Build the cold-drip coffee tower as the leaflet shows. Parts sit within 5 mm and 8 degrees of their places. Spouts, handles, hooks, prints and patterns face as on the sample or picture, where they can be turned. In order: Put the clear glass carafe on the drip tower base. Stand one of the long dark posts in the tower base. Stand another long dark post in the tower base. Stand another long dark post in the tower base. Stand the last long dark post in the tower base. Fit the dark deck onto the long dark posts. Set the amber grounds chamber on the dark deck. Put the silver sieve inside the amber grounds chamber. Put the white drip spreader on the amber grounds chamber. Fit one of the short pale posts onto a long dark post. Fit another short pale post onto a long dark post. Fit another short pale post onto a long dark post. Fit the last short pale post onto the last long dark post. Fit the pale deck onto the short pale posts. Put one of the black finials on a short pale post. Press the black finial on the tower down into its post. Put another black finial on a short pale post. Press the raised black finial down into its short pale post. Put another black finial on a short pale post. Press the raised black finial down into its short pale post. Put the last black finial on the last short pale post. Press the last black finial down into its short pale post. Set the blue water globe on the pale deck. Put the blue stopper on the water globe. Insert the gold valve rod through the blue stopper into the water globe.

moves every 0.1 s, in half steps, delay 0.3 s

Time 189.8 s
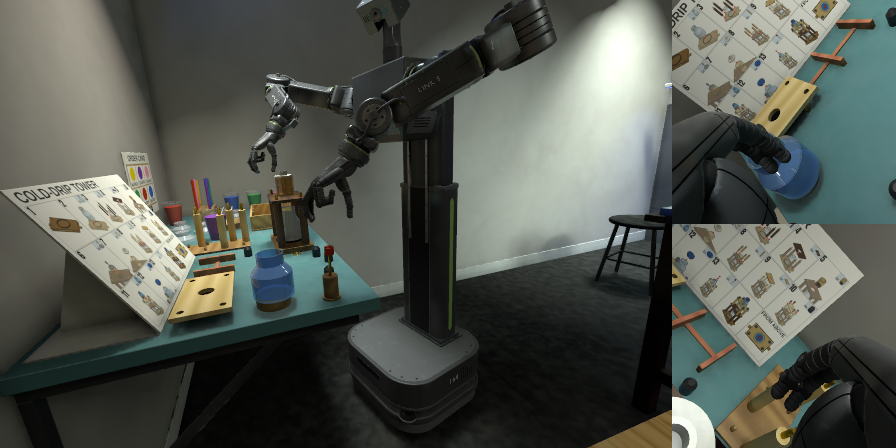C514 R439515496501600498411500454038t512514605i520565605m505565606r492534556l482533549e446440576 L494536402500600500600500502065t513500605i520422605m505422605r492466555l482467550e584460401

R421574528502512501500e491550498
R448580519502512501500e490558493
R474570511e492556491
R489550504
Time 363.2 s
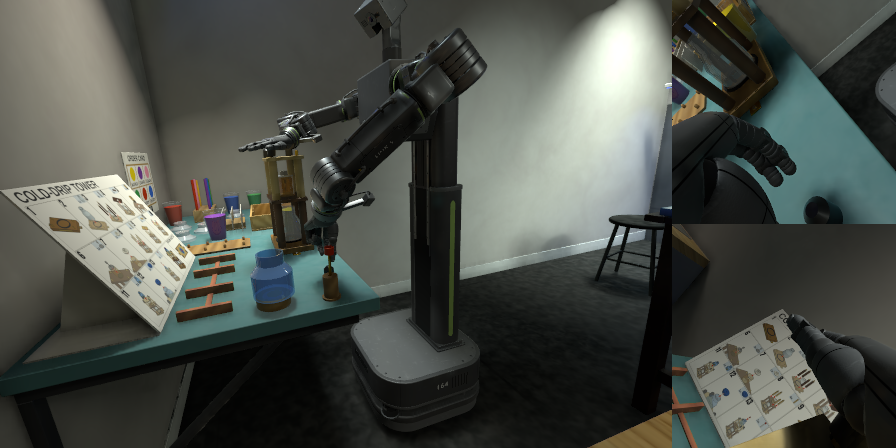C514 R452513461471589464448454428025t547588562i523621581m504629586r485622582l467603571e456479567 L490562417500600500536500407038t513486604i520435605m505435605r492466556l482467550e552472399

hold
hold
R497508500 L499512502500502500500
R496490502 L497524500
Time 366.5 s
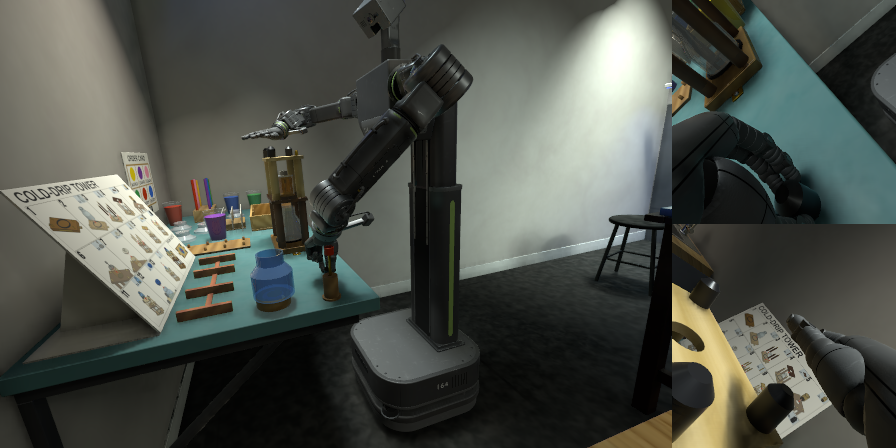C514 R441503508477588459457453423025t547587562i523621581m504629586r485622582l467603571e467466618 L489572417500600500536500407021t513478604i520445605m505445605r492466556l482467550e548477400

Lt500493498i500504499m500502499r500500499l500500499
Lt501486496i499507498m500503498r500500497l501500498
Lt500490498i499505499m500502499
L502490501m500503499l501500498
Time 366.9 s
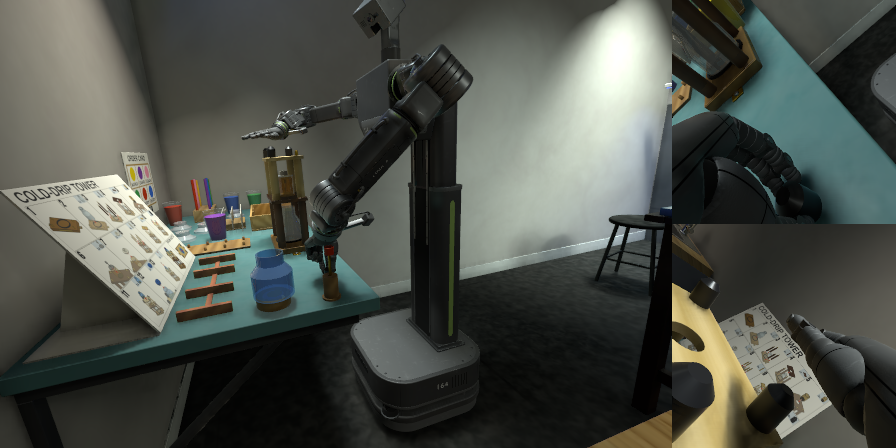C514 R441503508477588459457453423025t547587562i523621581m504629586r485622582l467603571e467466618 L489572417500600500536500407020t513479604i520445605m505447605r492466555l482467550e548477400

L502472501t501491498i499505499m500504499r500500498l501500498
L500442503t501489497i499507498m500505498r500500498
L500410507r500500498l500500498
L496386515t501487497i499507498m500506498r500500498l500500498e541446488
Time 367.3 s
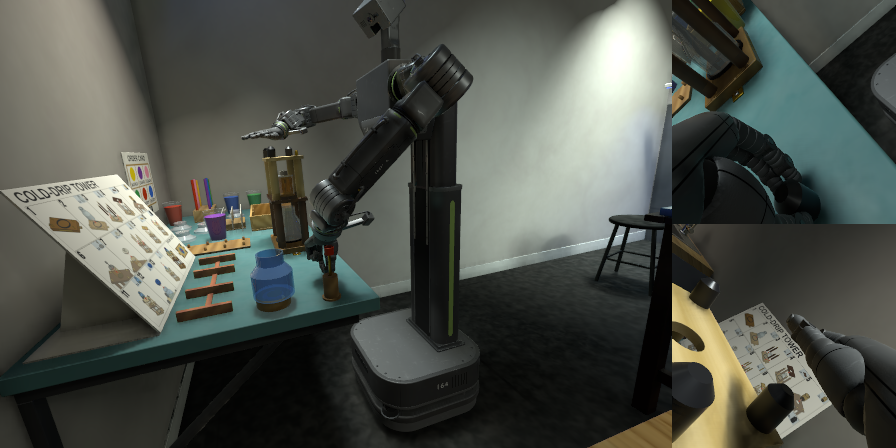C514 R441503508477588459457453423025t547587562i523621581m504629586r485622582l467603571e467466618 L489571416500600500536500407018t513477604i520446605m505447605r492466553l483467548e549477400

L493372530t501486497i499508498m500507498r500500498e540446490
L485370546t501485495m499507497r500500498l500500498
L480372563t502483494i499510497m499508496r500499498l500499498
L477380578
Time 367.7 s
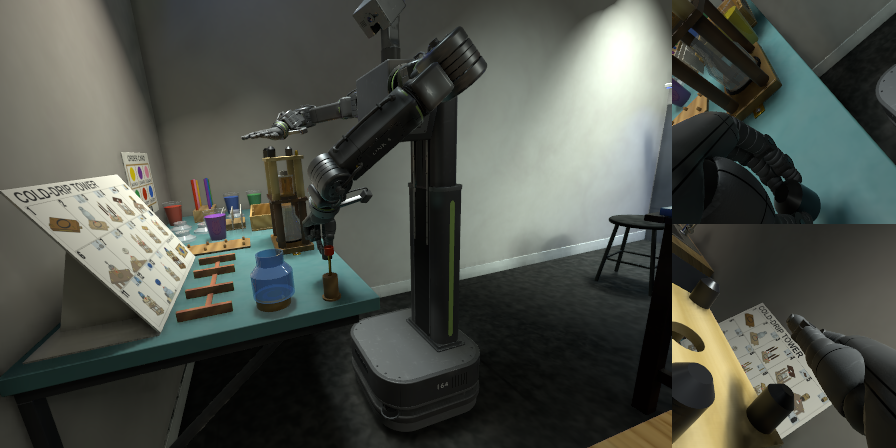C514 R441503508477588459457453423025t547587562i523621581m504629586r485622582l467603571e467466618 L489557418500600500536500407017t513476604i520446605m505447605r492467550l483467546e553471399

L473386590t502483495m500508497
L471392596t501484495r499499499l500499499
L468394599
L468396599e456468505
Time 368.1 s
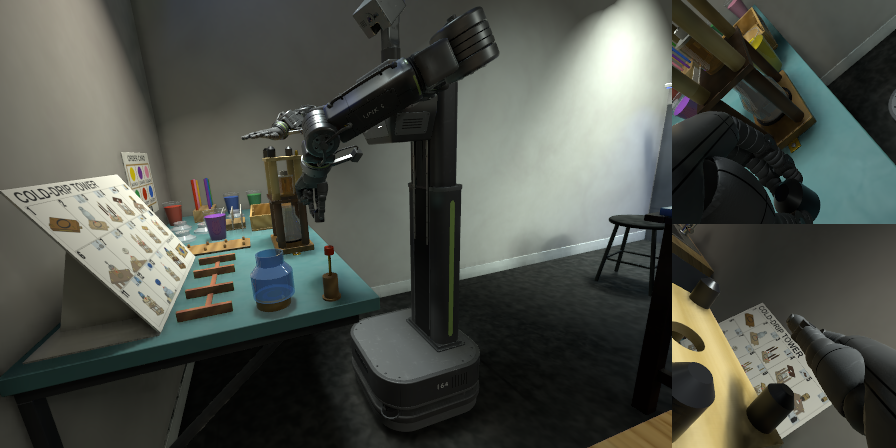C514 R441503508477588459457453423025t547587562i523621581m504629586r485622582l467603571e467466618 L486537427500600499536499407016t513476604i520447605m505447605r492466548l482466544e559464398

L470396600e454460505
L470396600r500499499l500499500e443456510
L470396600e438454513
L468398599e431450518
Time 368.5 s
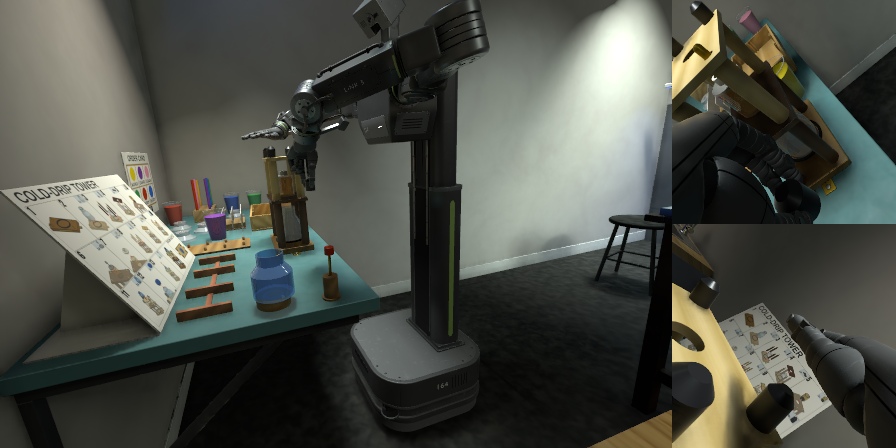C514 R441503508477588459457453423025t547587562i523621581m504629586r485622582l467603571e467466618 L480521443500600499536499407016t513476604i520447605m505447605r491465547l482466543e555460398

L469398602
L468402599
L470412597
L476442582
